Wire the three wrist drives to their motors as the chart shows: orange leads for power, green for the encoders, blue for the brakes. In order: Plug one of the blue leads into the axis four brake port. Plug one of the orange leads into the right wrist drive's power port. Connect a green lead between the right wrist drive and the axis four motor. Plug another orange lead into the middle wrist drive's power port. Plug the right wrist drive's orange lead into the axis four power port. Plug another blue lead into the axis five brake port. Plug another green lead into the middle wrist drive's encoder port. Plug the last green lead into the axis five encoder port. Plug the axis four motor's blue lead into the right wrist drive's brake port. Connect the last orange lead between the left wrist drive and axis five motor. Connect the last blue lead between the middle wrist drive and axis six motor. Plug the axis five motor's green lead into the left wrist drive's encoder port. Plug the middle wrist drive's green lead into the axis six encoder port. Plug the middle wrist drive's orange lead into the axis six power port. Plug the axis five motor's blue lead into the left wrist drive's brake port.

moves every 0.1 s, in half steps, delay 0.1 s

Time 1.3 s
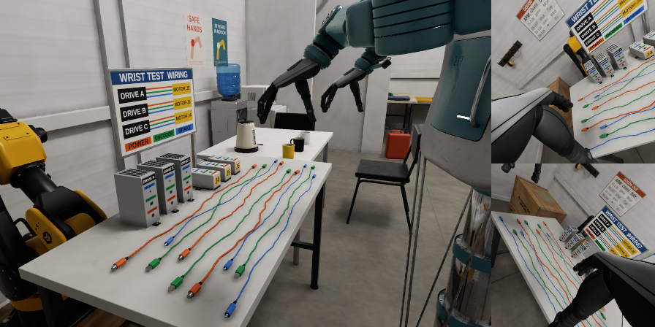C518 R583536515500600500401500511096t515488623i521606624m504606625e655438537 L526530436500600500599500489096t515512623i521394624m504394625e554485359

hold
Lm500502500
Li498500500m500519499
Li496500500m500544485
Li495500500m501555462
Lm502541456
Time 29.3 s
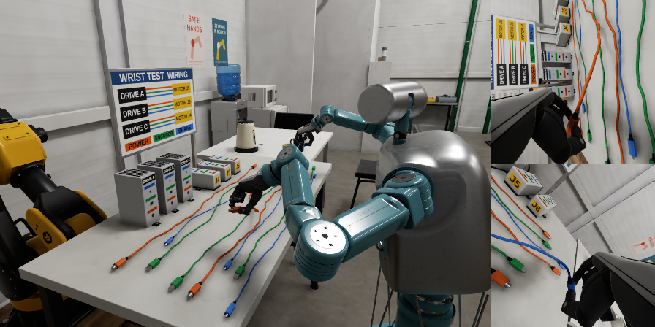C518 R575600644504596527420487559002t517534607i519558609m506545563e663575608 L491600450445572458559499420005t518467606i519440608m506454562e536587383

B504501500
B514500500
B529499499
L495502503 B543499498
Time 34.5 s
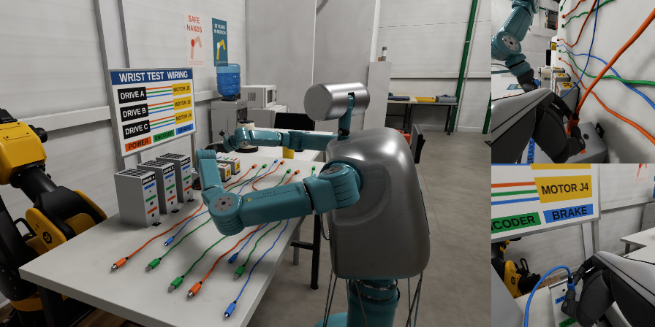C518 R449603589432565466456500590003t518533607i520557608m506546562e560585609 L449616542440576527459500409005t518467606i518440608m506454562e487597443

hold
hold
hold
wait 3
R487502503500500498500 L498512502497500495500
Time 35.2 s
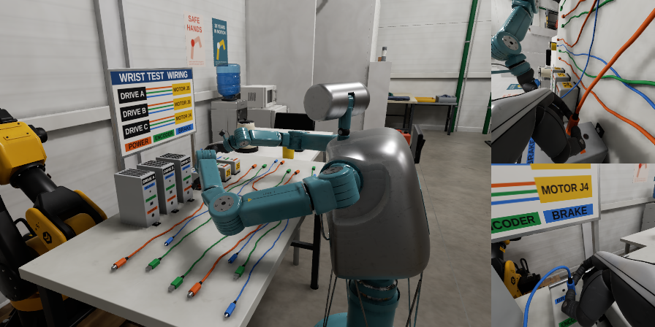C518 R449603589432565466456500590003t517533607i520557608m506546562e560585609 L449616542440576527459500409005t518467606i518440608m506454563e487597443

R470506506501500496500 L497526503494500490500
R452510506501500494500 L495540505493502484500
R447512509503500495500 L493544505493502484500
R460518505503500497500t501510495i501489494m500500501 L488536508495502487500
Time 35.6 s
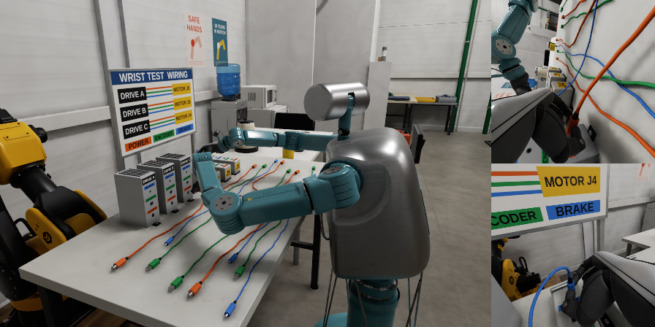C518 R441605591434568467456501590003t517533607i520557608m506546562e554584603 L448623543448582524459500409005t518467606i518440608m506454563e488598447

R479524503t501512493i501487492 L486522509
R491524502t501511494i501488493 L488508506498500498500
R498516502t501508496i500491495
R500510500
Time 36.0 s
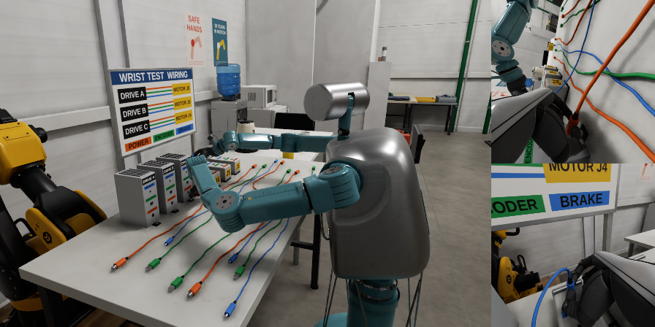C518 R438609591435568467456501590002t517534606i520557609m506546563e552586600 L447626544451584523458500409005t518467606i518440608m506454563e488598450

R500510500
Ri500491494
Rt501510495i500489493
Rt501512494i501487492
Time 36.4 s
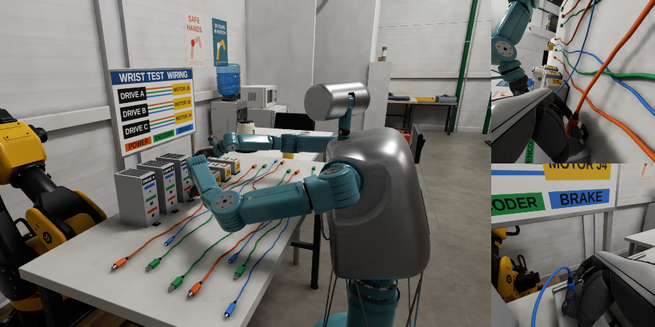C518 R438610591434568467456500590003t517533607i518558608m506546563e552587600 L447626544451584523458500409005t518467606i518440608m506454563e488598450

R500506500t501514492i503485491
Rt501515491i503484490
Rt502517490i502483488
Rt502518489 L500500502
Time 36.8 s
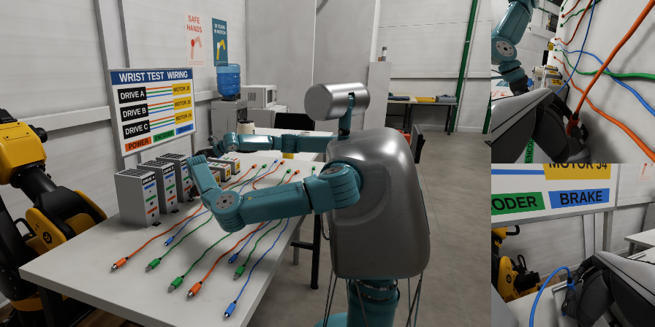C518 R438610591434568467456500590003t518533607i519557609m506546563e552587600 L447626544451584523458500409005t518467606i518440608m506454563e488598450

Ri503482487
hold
hold
L496500501
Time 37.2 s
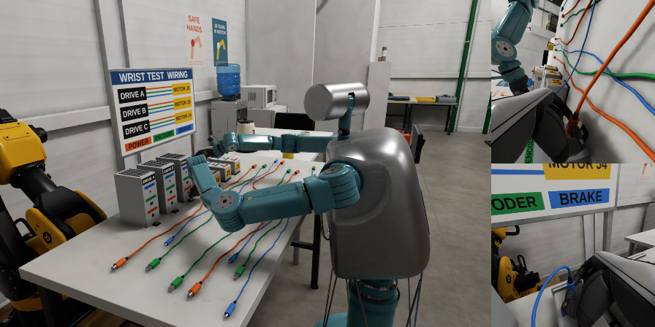C518 R438610591434568467456500590003t518533607i519557608m506546563e552587600 L447626544451584523458500409005t518467606i518440608m506454563e488598450

L493500503
L493500503
L495500505
L493500505
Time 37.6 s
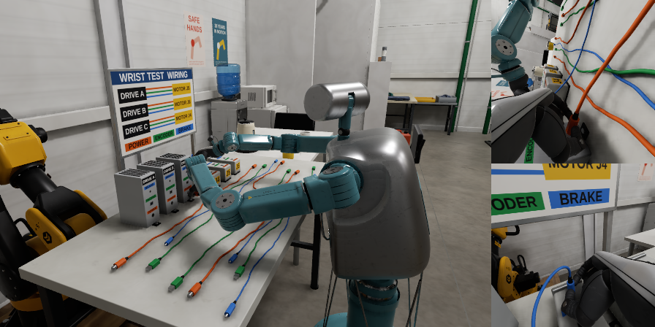C518 R438610591434568467456500590003t518533607i519557608m506546563e552587600 L445626545451584523458500409005t518467606i518440608m506454563e488598451

L491500504
L491500504
L491500504
L491500502i502511494
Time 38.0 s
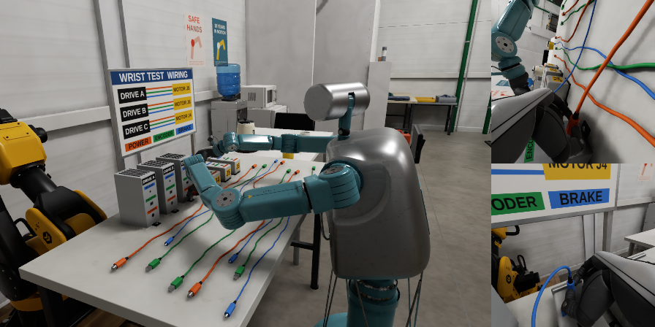C518 R438610591434568467456500590003t518533607i519557608m506546563e552587600 L444626545451584523458500409005t518467606i518440608m506454563e488597453

Lt501490496i503512493
Lt501489495i503514492
Lt501487493i503515490
Lt500485492i501516489
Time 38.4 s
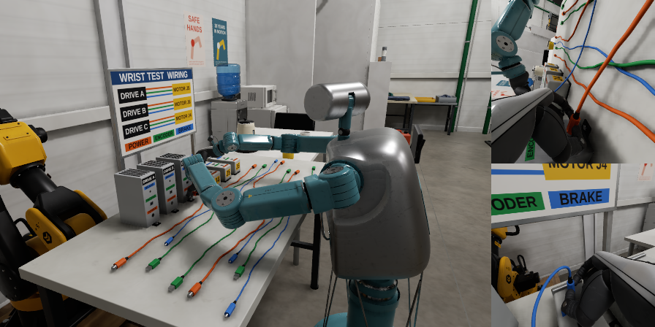C518 R438610591434568467456500590003t518533607i519557608m506546563e552587600 L443626545451584523458500409005t519467606i520441608m506454563e488597453

Lt501483491i502518488
hold
hold
R500512500500500498500t502525482i505476481 L487500501500502502500t502476486i505524482m500501500
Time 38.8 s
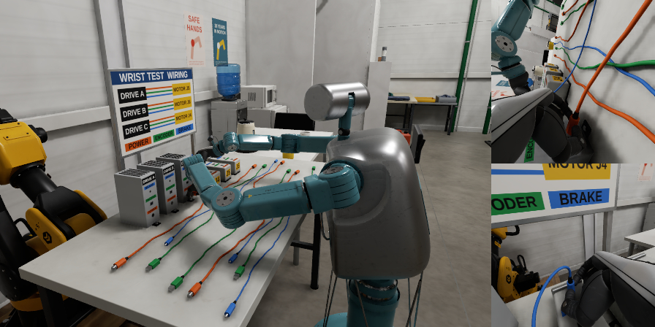C518 R438610591434568467456500590003t518533607i519557608m506546563e552587600 L444626546451584523458500409005t519467606i519441608m506454563e488597453

R500518498t503527480i506474479 L479498501t503474483i506525479
R498524498t503529479i506473478 L475498503t502473483i506527479
R498526498e498502498 L473498502502500500500
R498528500501500496500 L471498500
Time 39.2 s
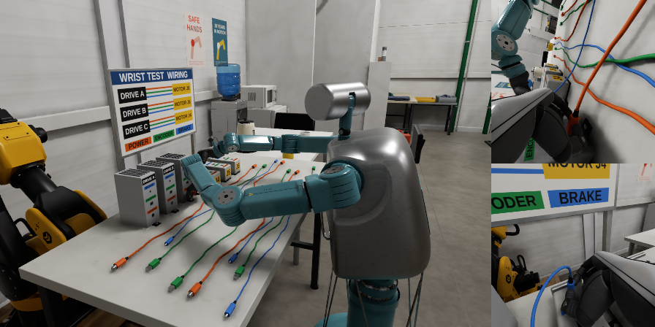C518 R438611591434568468456500590002t518534607i519558608m506546563e552587600 L442626546452584524456500410003t521466605i519441608m506455563e489597456

R496532499 L467496499502500502500t500473482
L469498499
hold
Lt499476484
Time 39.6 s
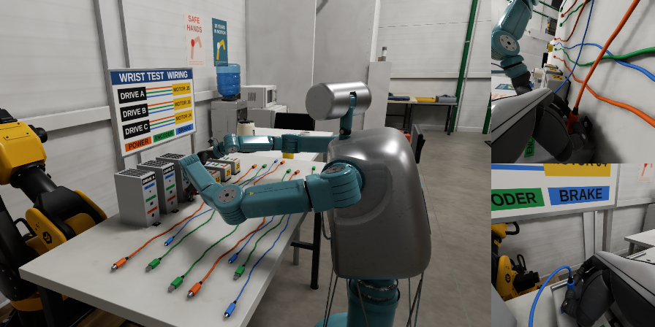C518 R438612591434568468456499590002t518534607i519558608m506546563e551587599 L441626547451584525455500411002t523464604i519440608m506455563e489596456

hold
hold
hold
L471496500500506500500
L467496499500514500500
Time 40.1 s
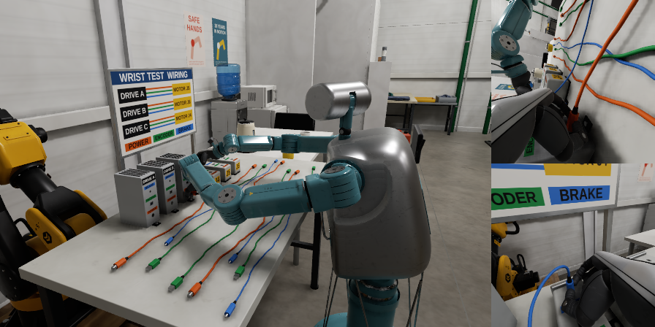C518 R438612591434568468456500590002t518534607i519558609m506546563e551587599 L441626547452584525453500412001t525463603i518440608m506455563e489596457

L467494499
R498522500499502496500
Lt496478487
hold
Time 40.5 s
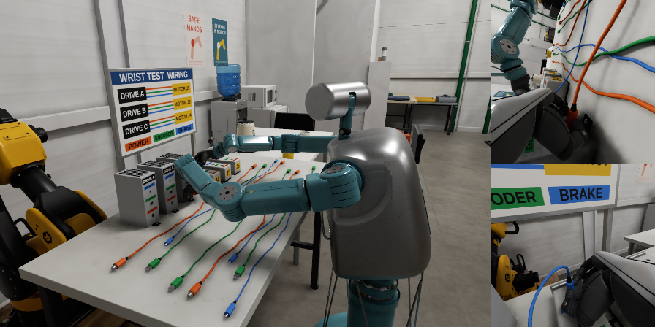C518 R438612591435569468456500590002t518534607i519558609m506546563e551587599 L440627547453584528448500415000t526462602i518439608m506455563e489595459

hold
L470494497502506502500
L468496497503514505500
L472490498503512503500
Lt497482488i506526478
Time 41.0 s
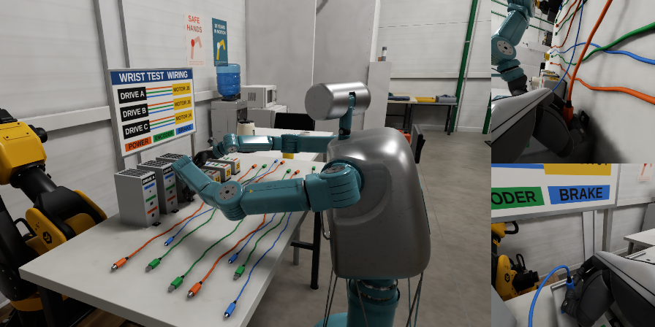C518 R438612591435569468456500590002t518534607i519558609m506546563e551587599 L439628547454583532442499419000t525456601i519445608m506454562e490595461

hold
hold
Lt497481487i506527477
hold
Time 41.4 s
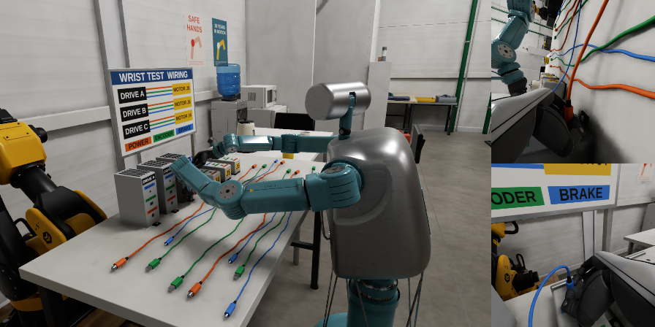C518 R438612591435569468456500590002t518534607i519558609m506546563e551587599 L439628547455583532441499419000t525456602i519445608m506454562e490595462

Lt497480485i506527477
hold
hold
L488492497
L498498500
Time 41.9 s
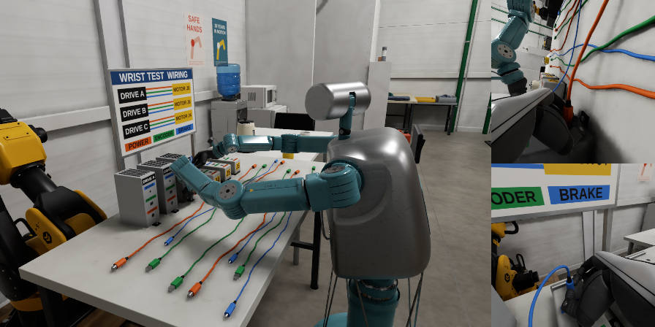C518 R438612591435569468456500590002t518534607i519558609m506546563e551586599 L439628547454583532441499419000t526454603i519446608m506455561e490595461

L500500498t497480483i506527477
Lt495488491i504516488m500500503
Lt493496498i502507495m500501505
Lt492500500i501503497m500501507
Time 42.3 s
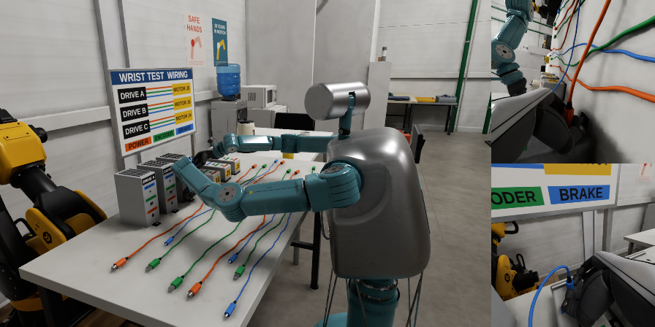C518 R438612591435569468456500590002t518534607i519558609m506546563e551586599 L439629547454583532442499419000t526454604i519450608m506455561e490596460

Lt492498498i501506495m500501507
Lt494491493i503512491
Lt496484488i504517486
Lt496485489i504516487m500500504
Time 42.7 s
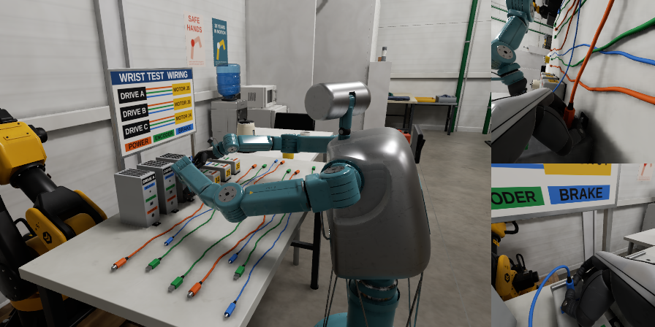C518 R438612591435569468456500590002t518534607i519558609m506546563e551587599 L439628547454583533442500419000t524456607i519448609m506456563e490596460

Lt495491493i503511491
R498516500 Lt494498497i501505496m500500505
R500502500500500498500 Lt494497496i501506495m500500506
R502496500 Lt495492493i502510492
Lt497484488i504517486m500500505
R500496500 Lm500500503
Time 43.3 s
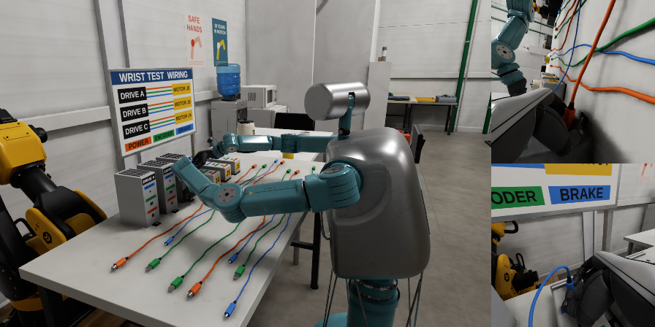C518 R438612591435569468456500590002t518534608i519558609m506546563e551586600 L439628547454583533442500419000t524457607i519448610m506456564e489596459

Lt496489492i502513490
Lt495494495i501507494m500500504
Lm500500505
Lt495492494i502509493
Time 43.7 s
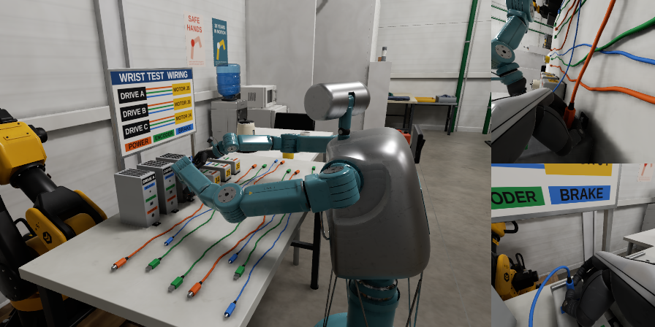C518 R438612591435569468456500590002t518534608i519558609m506546563e551586599 L439628547454583532442500419000t524457607i519448609m506456564e489596459

Rt505528477i507473476 Lt496489492i503512490
Lm500500504
Lt499475478i507526474m500500502
L500498500t499477480i507525477m500499501
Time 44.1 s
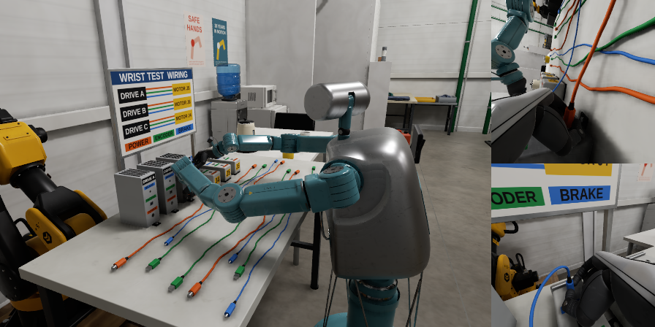C518 R438612591435569468456500590002t518534608i518557609m506546563e551586600 L439628547454583532442500419000t524457607i519449609m506456564e490596459

L503498497t498479482i506523479m500499500
L508496494t493501500i500499499m500501505e495498485
L512496492m500501508
L516498491m500501509
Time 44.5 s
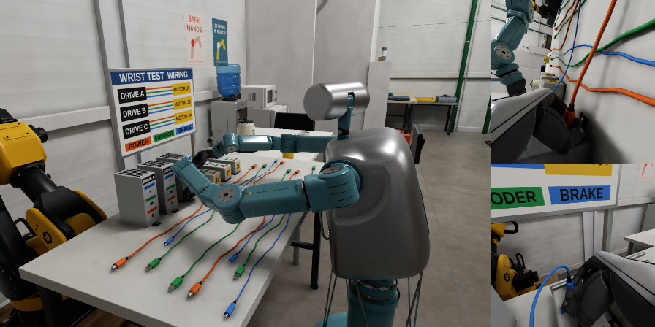C518 R438612591435569468456500590002t518534608i518557609m506546563e551586600 L440628546454583532442499419000t522458608i519447610m506456565e489596458

L516500491t496490493i502510492m500500506
L512498494t498489492m500500503
L504500499t498490493i501508494m500500501
Lt498493495i499505496
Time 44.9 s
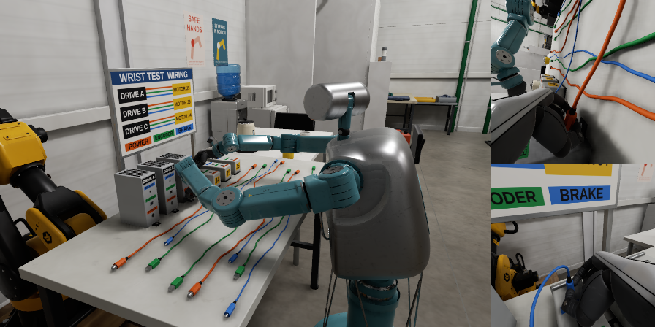C518 R438612591435569468456500590002t518534608i518557609m506546563e551586600 L442628545454583532442499419000t520460609i520448609m506456566e489597455

Lt498491494i500506495
Lt499490493i502508494
Lm500500502
hold
R502498500t502516490i504484490 L508500494
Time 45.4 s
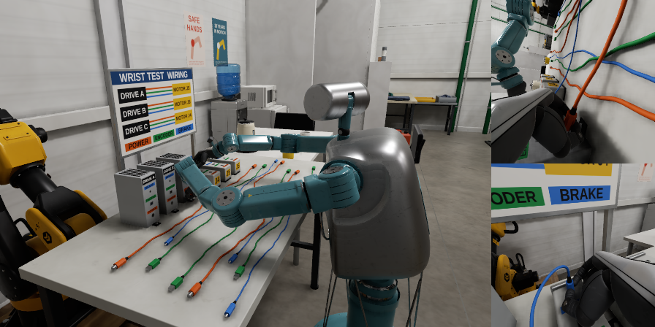C518 R438612591435569468456500590002t518534608i518557609m506546563e551586600 L442628545454583532442500419000t520460609i519448609m506455565e489597455

R502502500t499500500i500499500 L522500482
Rt500499500i500501500 L529496463500492502500
Rt500498500i500502500 L528490441500480502500
R504504501t501498500i500503500 L522486431500472502500t499489493i502509494m500501502
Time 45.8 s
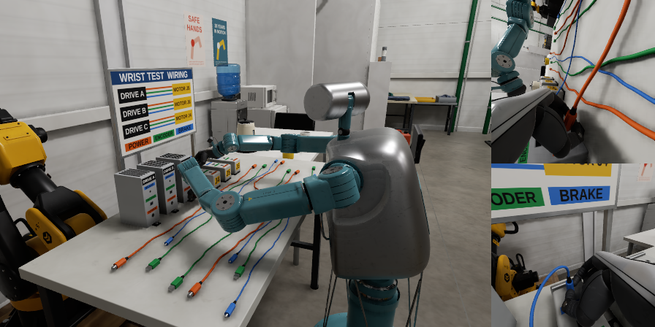C518 R438612591435569468456500590003t517533608i518558610m506546563e552586600 L447628540452582530445499416000t520460609i519448609m506455565e488600444

R507504504t500497500i499503500 L512486435499466504500t499488492i502509493
R517494508t500493500i499508499m500499504 L508486444499462504500i502510493
R528476514t499493499i499509499m500498507 L507486450499462504500i502509494
R544456522i499506499m500498507 L505486450499462504500
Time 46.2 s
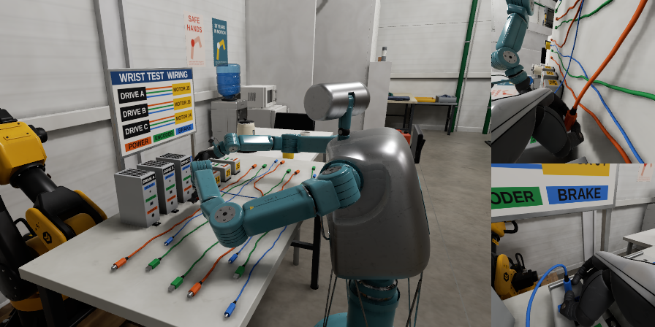C518 R441611593435569468456500590011t518528608i517564609m506545565e554586603 L449625526443581517468497405000t520460609i519449609m506455565e489600430

R565440531m500499507e554472553 L505486450499460504500t499490493i501507494
R576434537505496495500t500500499i500500499e560462554 L505486450499460504500i501507495m500501503
R580434538514492485500 L507486450499462504500i501507494
R576444537521490478500m500500502 L505488450499462504500t499488492i501509494
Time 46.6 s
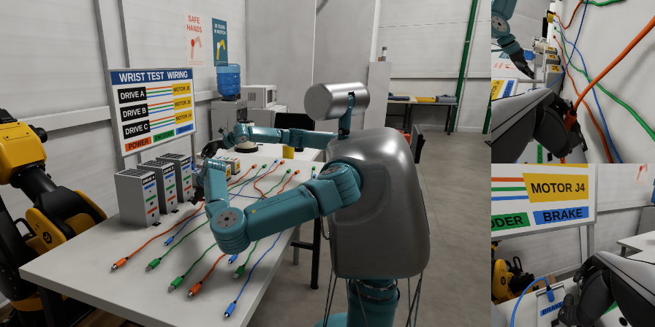C518 R454599599437571469455499589015t517525606i517568608m506543573e566579613 L450622515438579500495496400000t520460609i519449609m506455565e490600424

R572454535524488475500 L505488448499460504500i502508494
R570462534526486473500 L507488450499460504500t499490494i501507495m500500502
R572468535527486471500 L505486450499462504500t499491494
R574474535527486471500 L505486450497462503500t499490493m500501503e500490492
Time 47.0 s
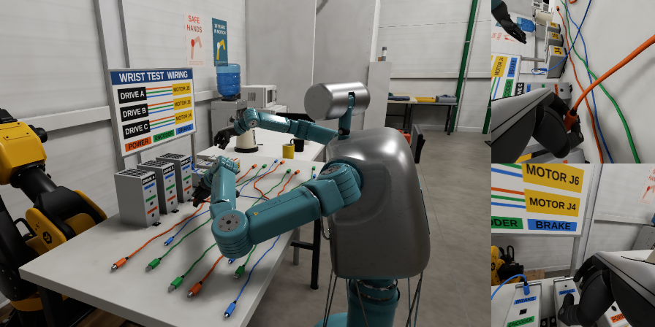C518 R470590607453586479447491584015t517525606i517568608m506543574e574572618 L451619504439577482523496403000t520460609i519449609m506455565e491600420

R574478537527486471500 L505488450497460503500t500489493e497488495
R576478537528488474500 L505488450497460503500i502508494
R576480537528488474500 L505488450499462504500
R568482534524488477500e541474511 L507486450499462504500t499489493
